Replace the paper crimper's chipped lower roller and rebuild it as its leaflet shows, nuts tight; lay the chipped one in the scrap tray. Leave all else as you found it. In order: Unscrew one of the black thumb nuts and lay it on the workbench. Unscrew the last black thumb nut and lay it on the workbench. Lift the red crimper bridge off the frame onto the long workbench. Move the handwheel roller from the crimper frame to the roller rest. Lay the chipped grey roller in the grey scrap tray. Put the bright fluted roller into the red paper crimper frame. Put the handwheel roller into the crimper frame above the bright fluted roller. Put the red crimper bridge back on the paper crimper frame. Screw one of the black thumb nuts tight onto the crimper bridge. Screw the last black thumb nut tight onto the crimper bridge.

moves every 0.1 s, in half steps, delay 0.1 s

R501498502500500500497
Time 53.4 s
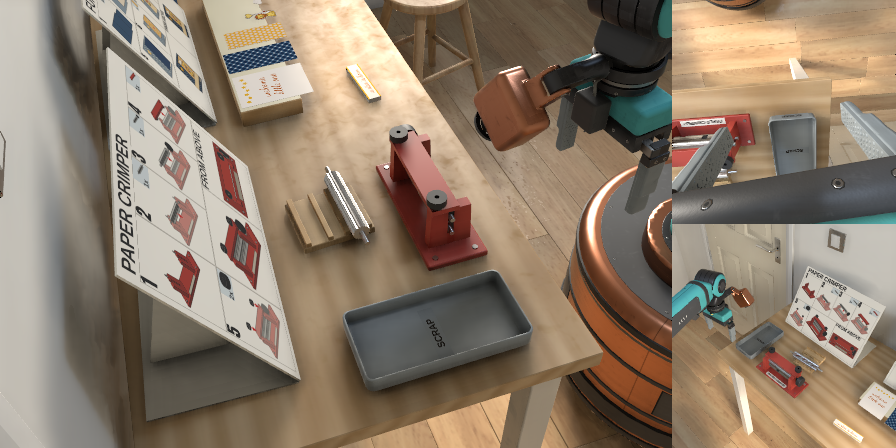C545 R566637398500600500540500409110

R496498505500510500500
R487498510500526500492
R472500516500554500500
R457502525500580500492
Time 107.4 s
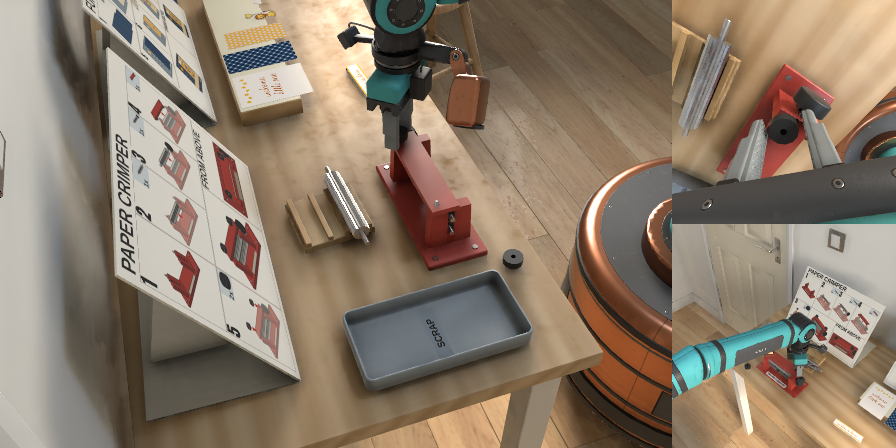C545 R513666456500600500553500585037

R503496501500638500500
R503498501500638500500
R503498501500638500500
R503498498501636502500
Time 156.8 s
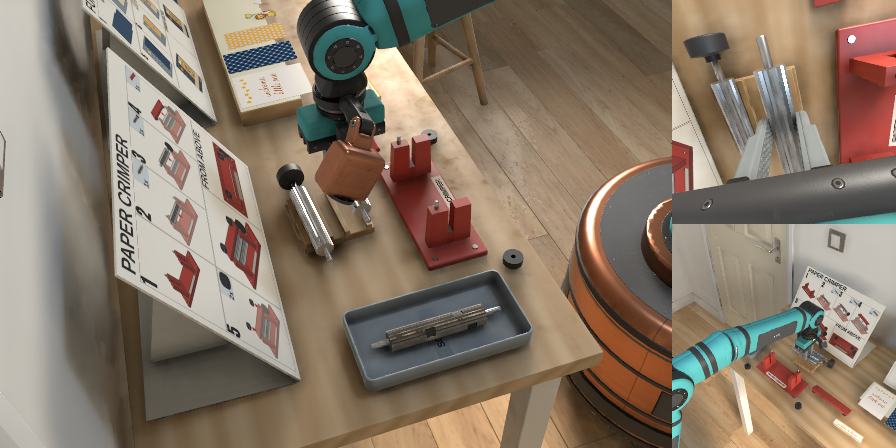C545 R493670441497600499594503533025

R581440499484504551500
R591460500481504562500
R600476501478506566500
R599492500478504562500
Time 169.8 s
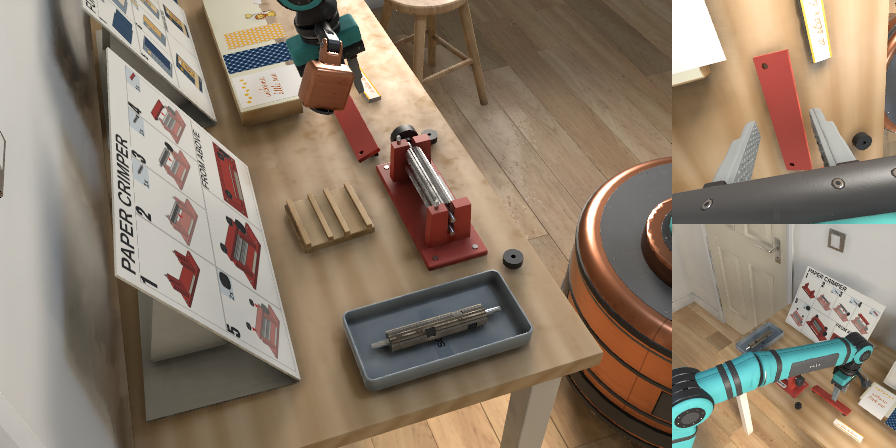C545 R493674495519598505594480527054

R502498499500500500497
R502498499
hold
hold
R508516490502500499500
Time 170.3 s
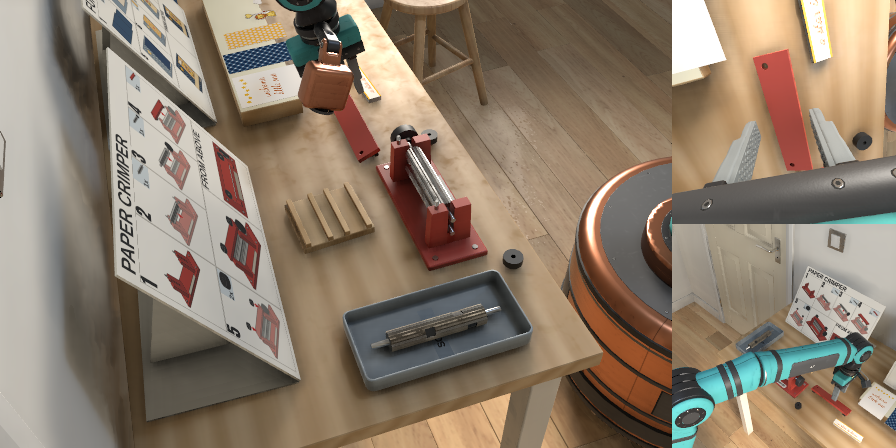C545 R492674495520598505594480527051

R514534485
R518548483
R516548488
R513544495
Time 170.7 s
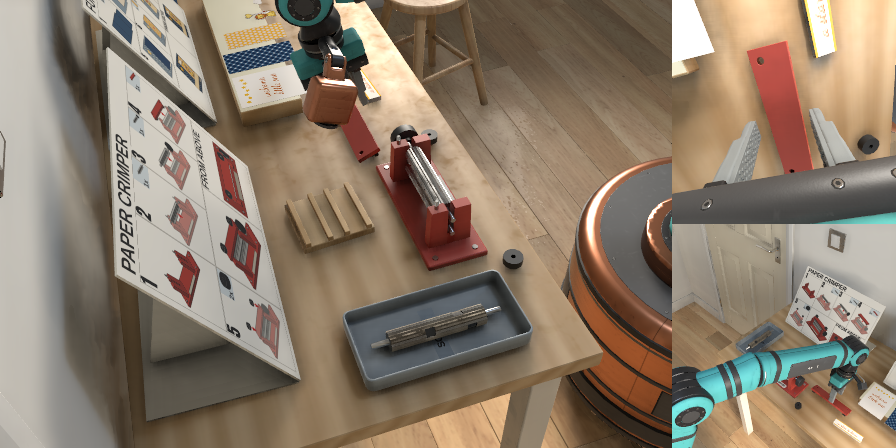C545 R494680493520598506594479526051

R511536498
R507524500
R504510500500500500500
hold
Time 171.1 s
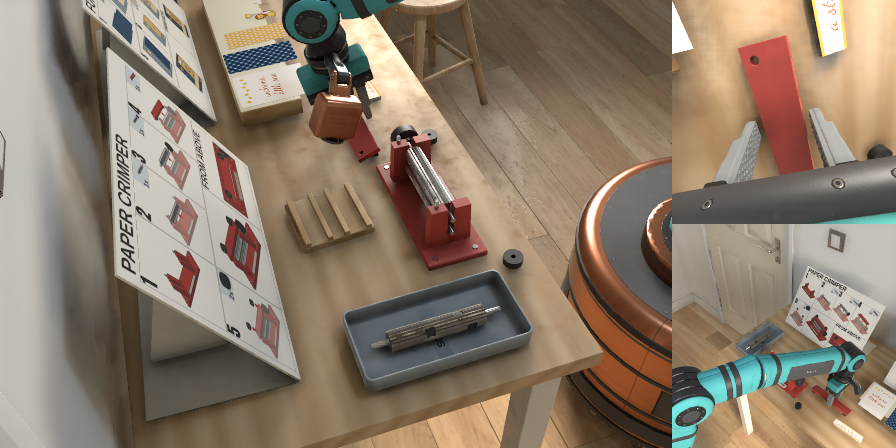C545 R496686493520598506594479526051

hold
R503498498500500500477
hold
hold
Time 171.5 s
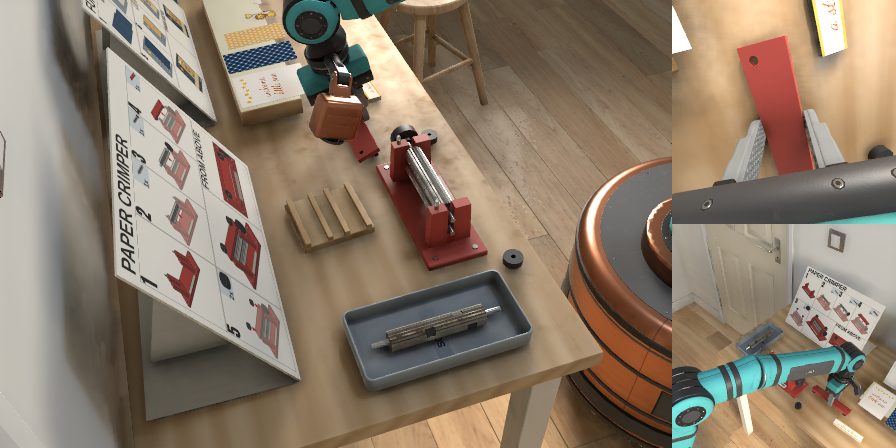C545 R496686493520598506594479526040

hold
R503490501
R503474501
R503460501
R502452499
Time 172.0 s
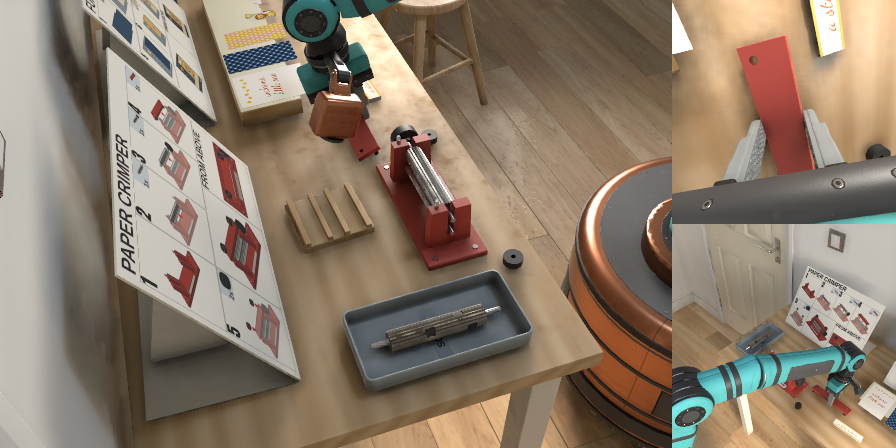C545 R496685493520598506594479526040

R502460499
R502474499
hold
hold
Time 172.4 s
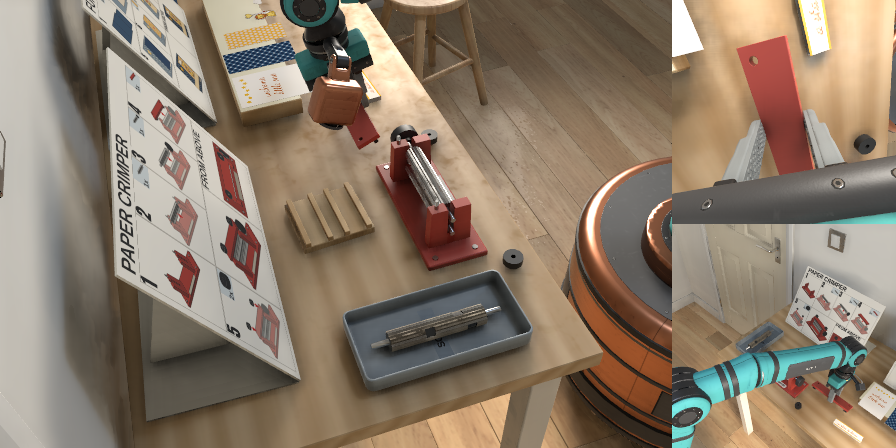C545 R496679493520598506594479526040

hold
R505476493
R508452486499500503500
R514418476499500505500
R519398466498500508500
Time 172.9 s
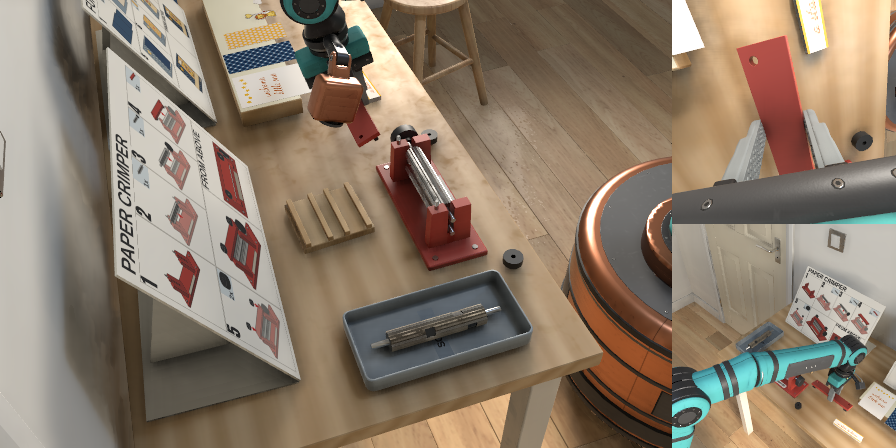C545 R496677492520598506594479526040

R528394444497500511500
R538406422496500516500
R549434397493500523500
R558460382491500528500
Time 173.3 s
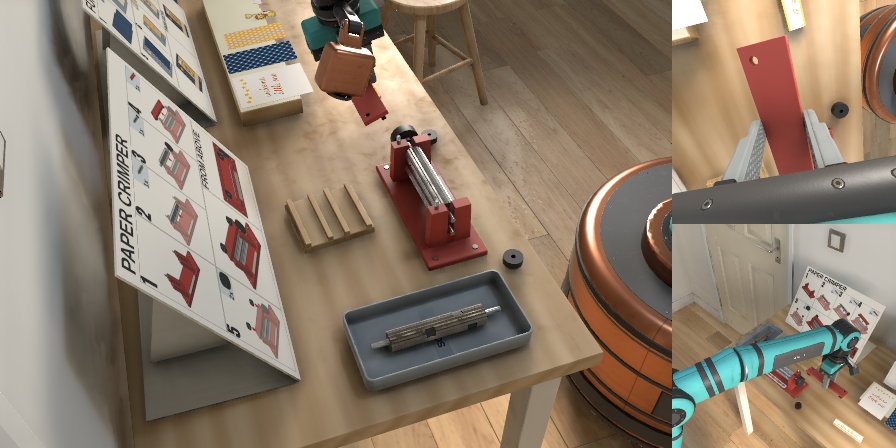C545 R500660484514599504595485527040

R564482372490500531500
R565494369490500531500
R564498368489500532500
R561502374489500529500
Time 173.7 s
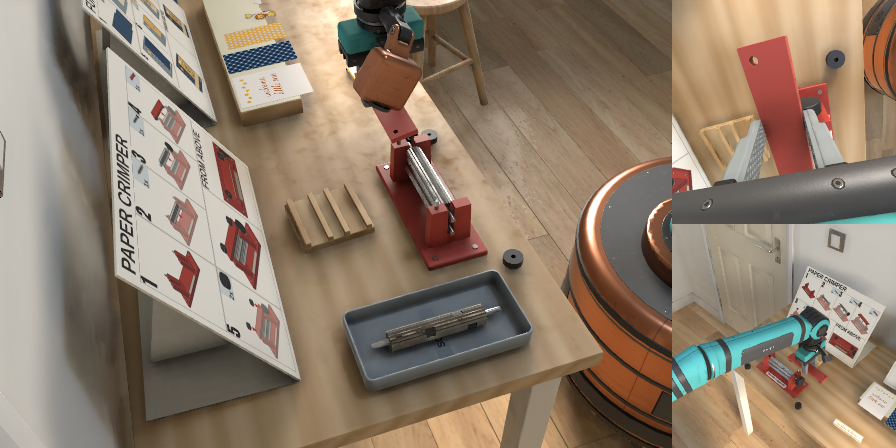C545 R509656463497600500596502527040

R553510392490500527500
R541522416492500521500
R527536447
R514540473
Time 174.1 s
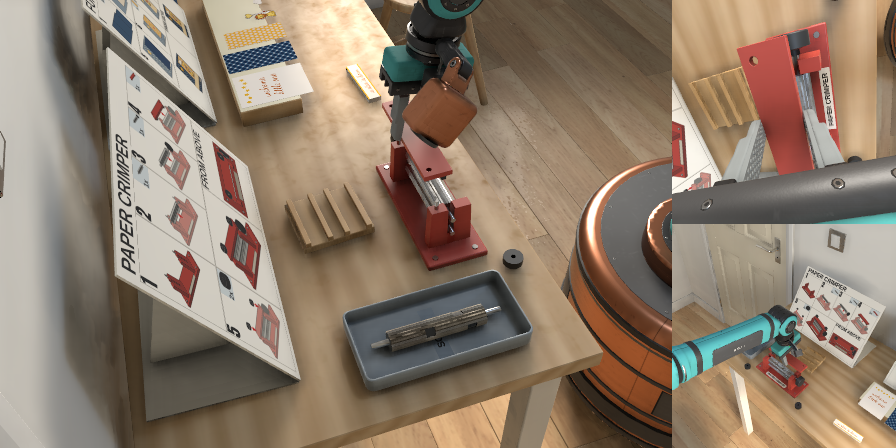C545 R518657444482598496595519526040

R507530491
hold
hold
hold
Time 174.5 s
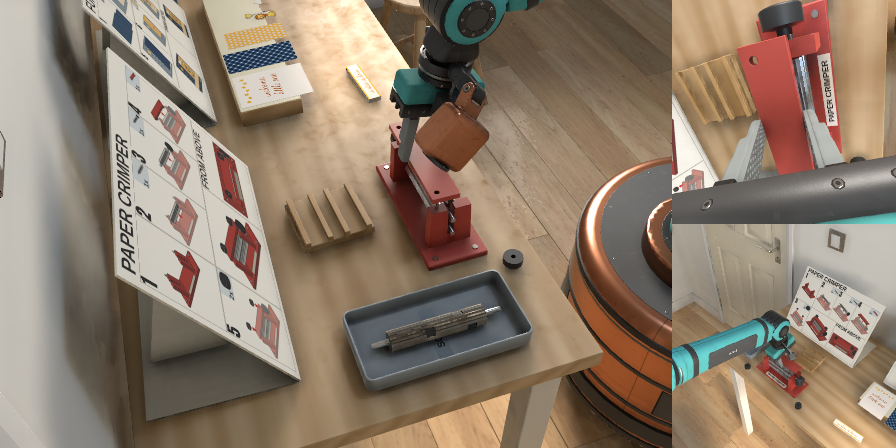C545 R519663441479598494594521526040

hold
R502504499
R502510499
R502516499
R503520501500498500500
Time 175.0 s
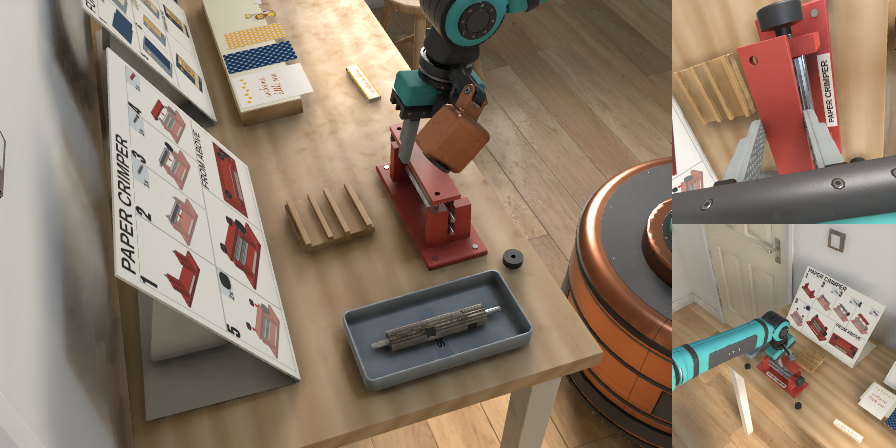C545 R520664441479598494594521526040

R503520501
R503520501
R500512500
hold
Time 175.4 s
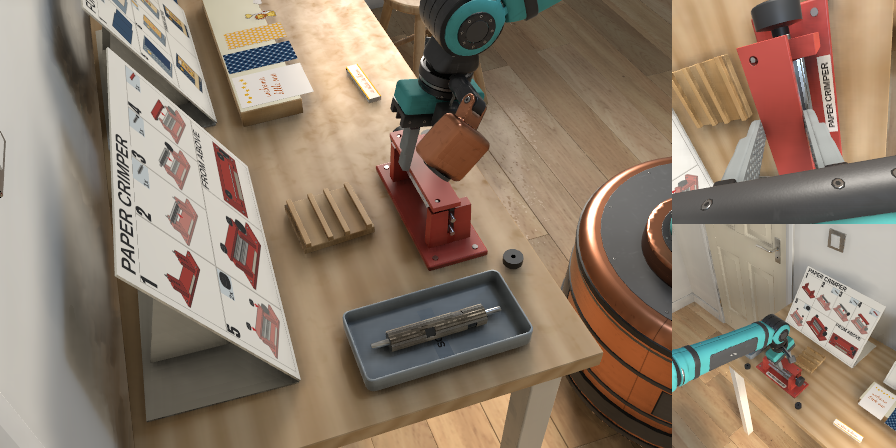C545 R520667441479598494594522527040

R501512502501500497500
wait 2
R502498499
R502484499
R502472499
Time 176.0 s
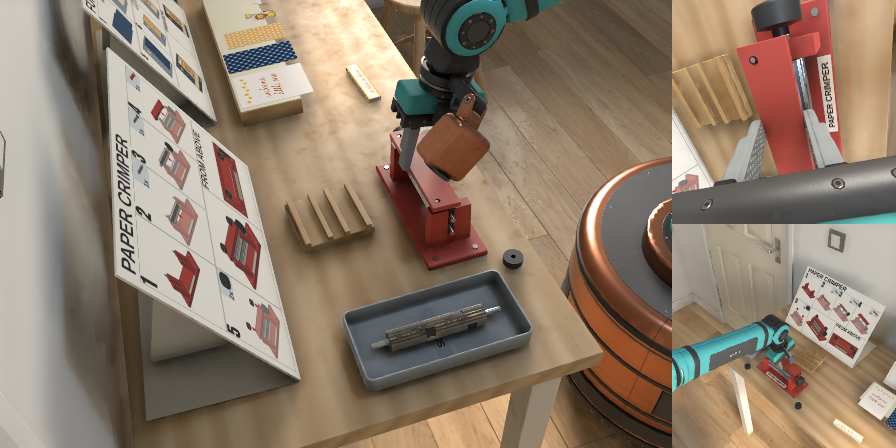C545 R520667441479598494594522527040

R503462501
R503468501
hold
hold
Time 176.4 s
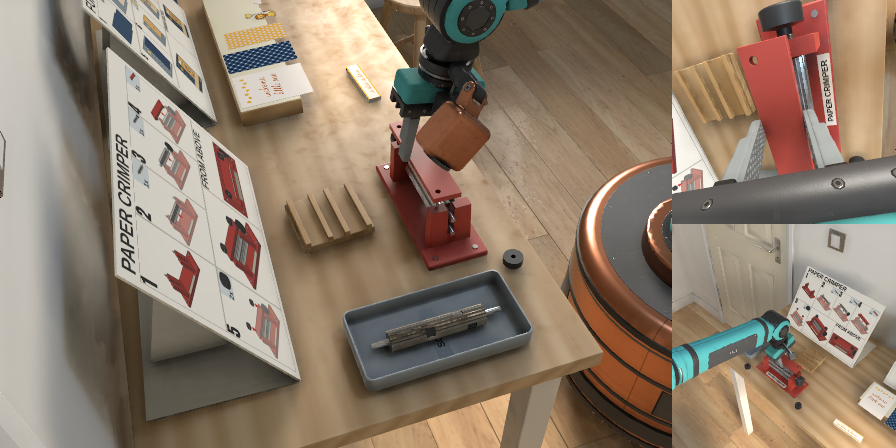C545 R520662441480598494594521527040

hold
hold
R503504501500502500500
R503512501501502497500
R503522501
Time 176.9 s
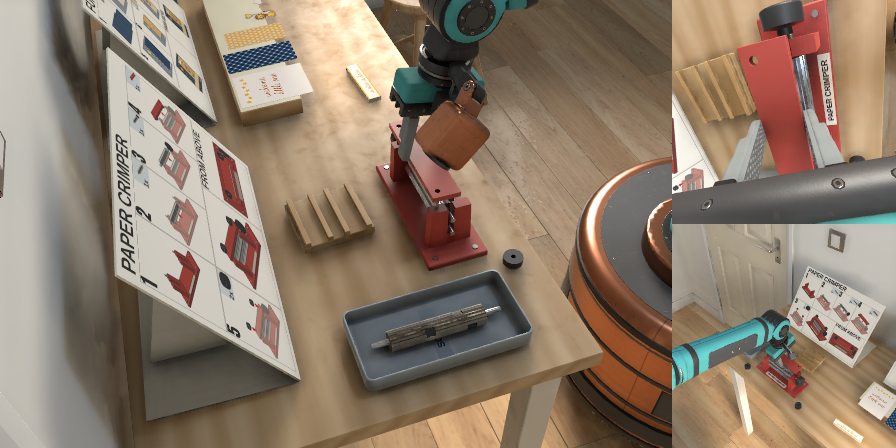C545 R519663441480598494594521526040

R501526502
R503528501
R503526501
R503518501
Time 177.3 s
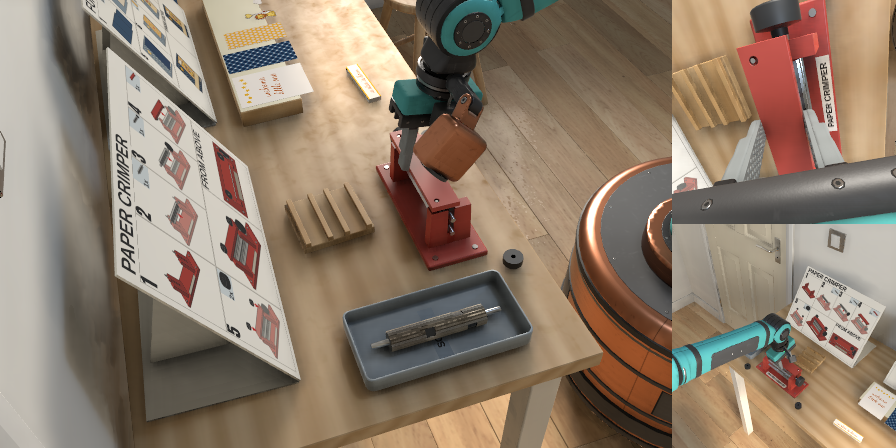C545 R519667441481598495595520526040

hold
hold
R503504501500500500514
R503504501500500500511
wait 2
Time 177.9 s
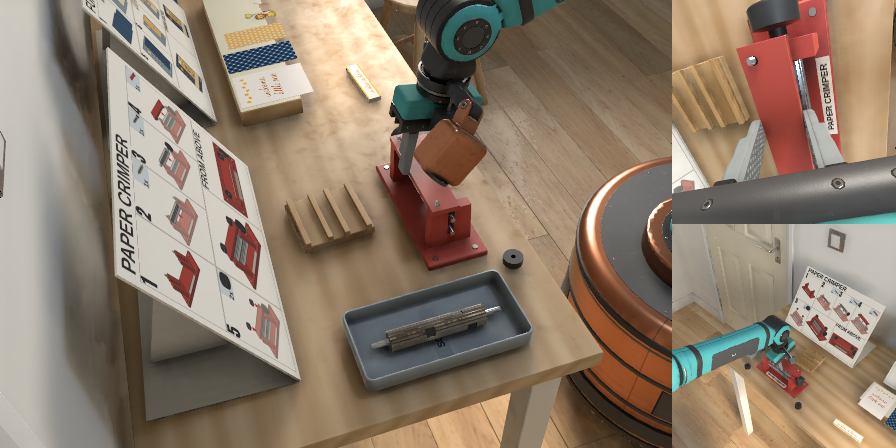C545 R520669441481598495594520526040

hold
hold
R501492502
R500476500
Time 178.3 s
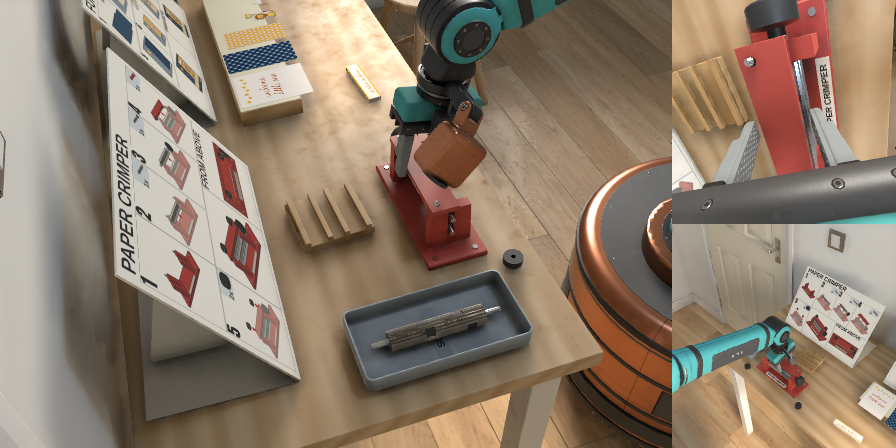C545 R520670441481598495595520526051

R502456503500498500500
R507442519503486498500
R511438542507468496500
R517456576512444493500
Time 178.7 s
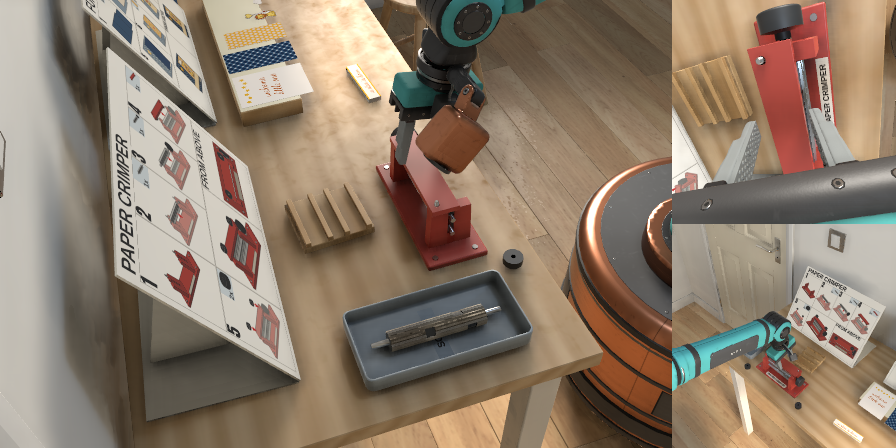C545 R520663442482598495593519530051

R520474602515424489500
R526494619515412486500
R526506624514406485500
R527520621513404483500
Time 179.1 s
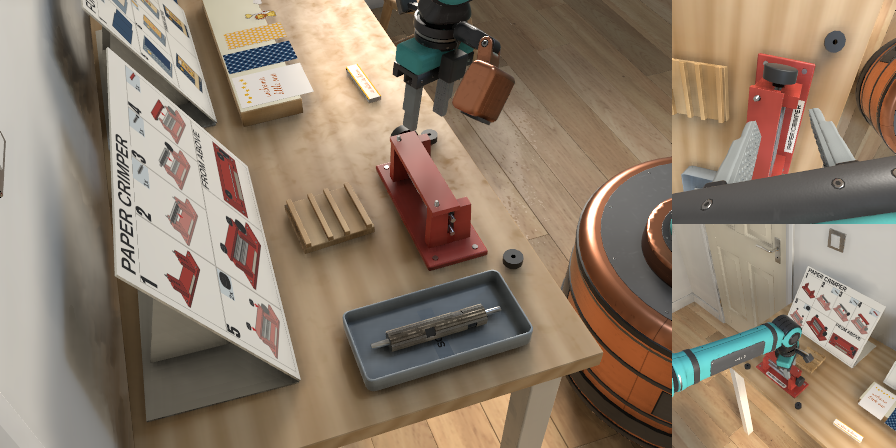C545 R523659459489599496573511568051

R524534611511408484492
R520556586509432488500
R514574559507462491497
R509574532505486497500
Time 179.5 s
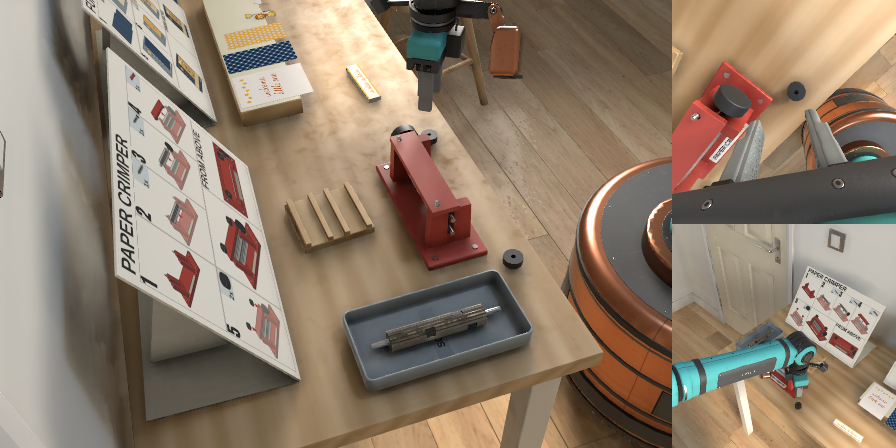C545 R527665476499600498532502595040

R504558514
R504532502
hold
hold
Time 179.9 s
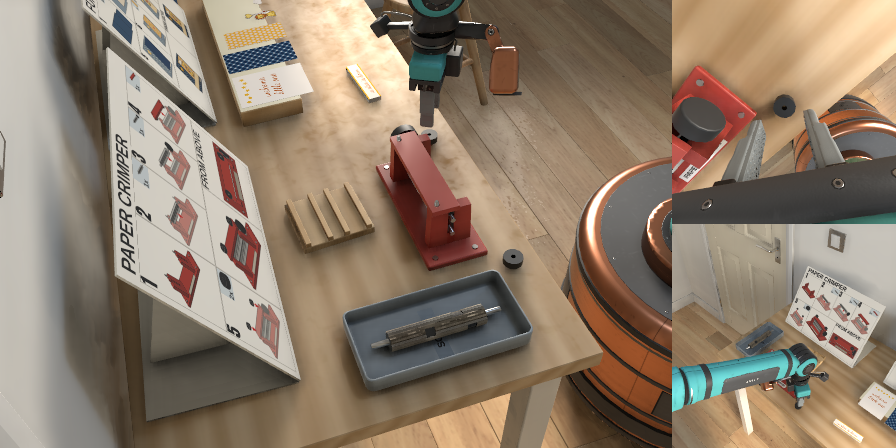C545 R527675479500600500529500596040

hold
R500518500
R501538502
R501552502
R501548502
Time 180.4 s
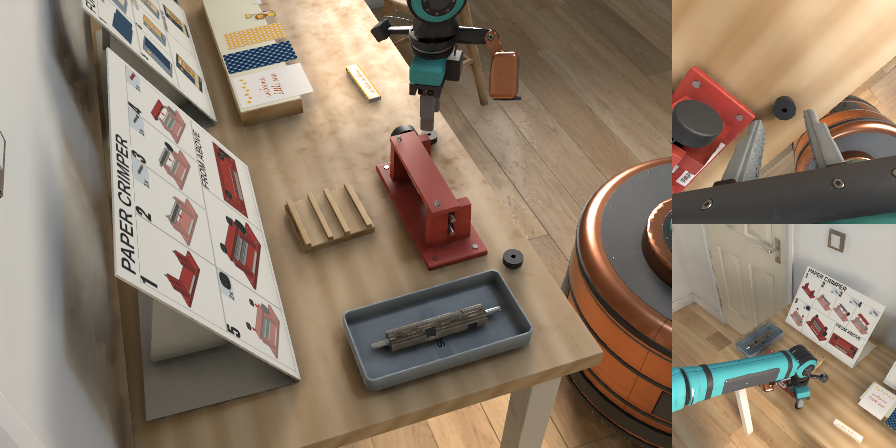C545 R527678479500600500529500596040

R502542499
R502536499
R502526499
hold
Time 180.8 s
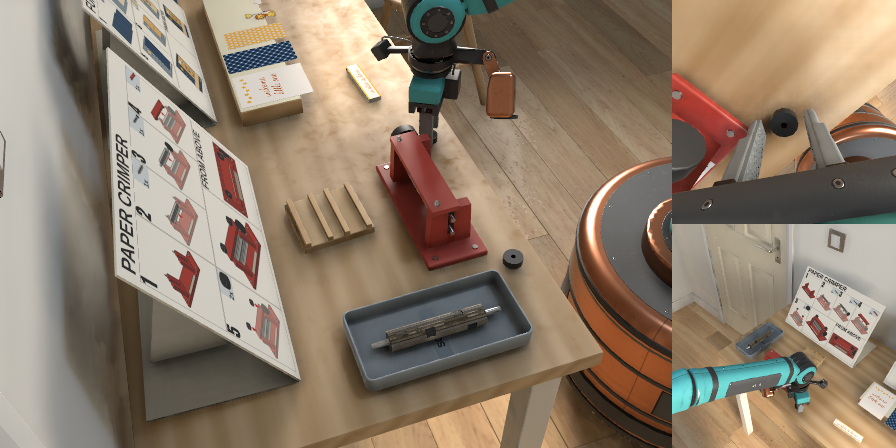C545 R527686479500600500529500596040

hold
hold
R502496499500500500476
hold
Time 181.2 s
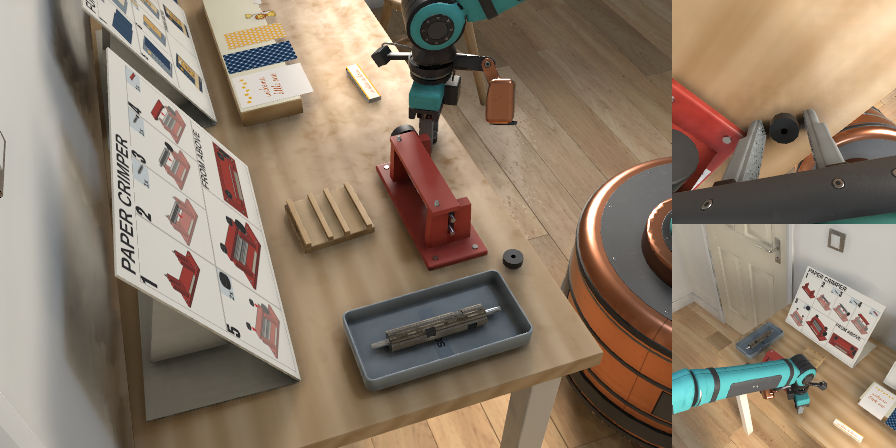C545 R527688479500600500529500596040

hold
hold
R503488501
R503472501
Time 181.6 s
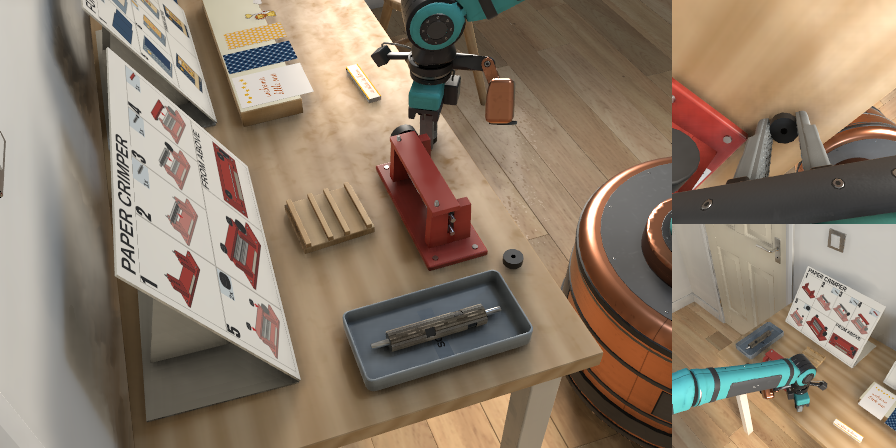C545 R527688479500600500529500596025

R503460501
R502456499
R502464499
hold
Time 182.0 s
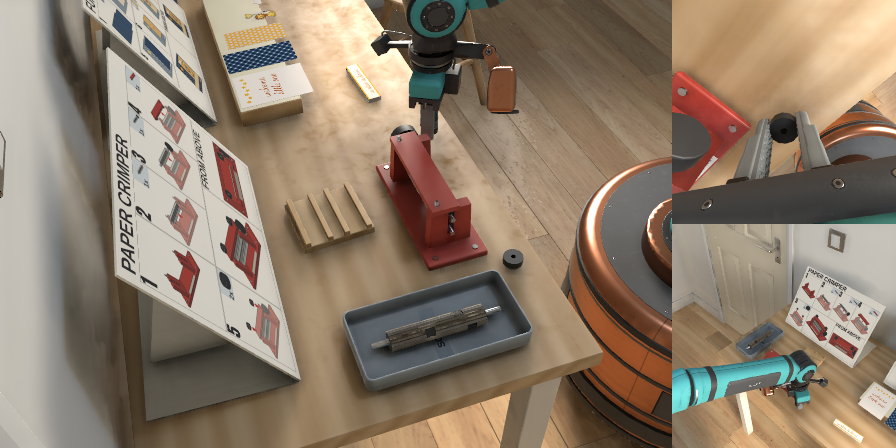C545 R527682479500600500529500596025

hold
hold
hold
R501476497
R499454494
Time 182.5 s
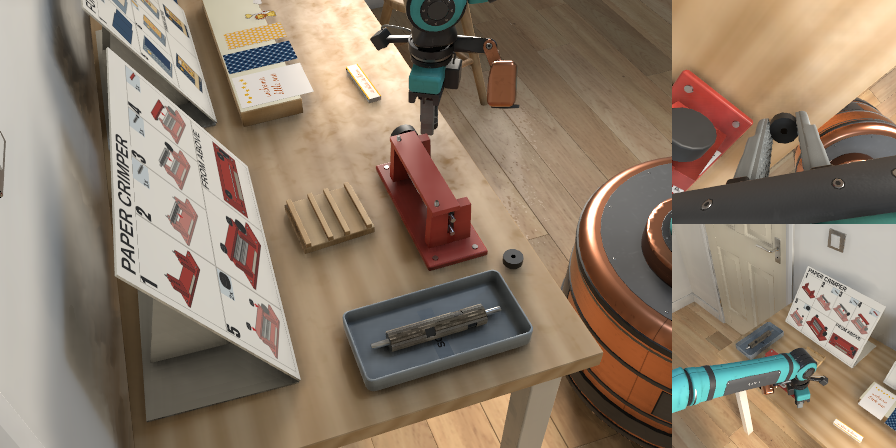C545 R527680479500600500529500596025

R496420489
R492400482
R480394463
R469404444
